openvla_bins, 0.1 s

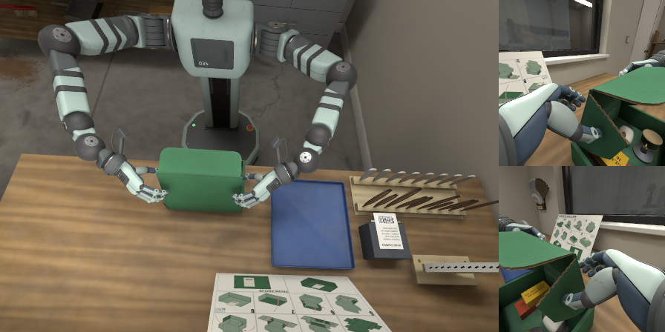R -246 47 715, 73 13 67, 31 82 -49, 54, tips 11 6 104, 18 73 106, 4 72 105, -10 73 102. L -27 61 723, -81 4 58, 34 -77 53, 54, tips 11 -6 105, 18 -72 105, 4 -73 105, -11 -73 102. Base. Camera 1687, 7 -41 -91

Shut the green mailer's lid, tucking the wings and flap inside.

128 123 135 114 127 127 171 128 128 128 128 128 128 128 128 128 128 128 128 128 123 135 114 127 127 170 128 128 128 128 128 128 128 128 128 128 128 128 128 128 128
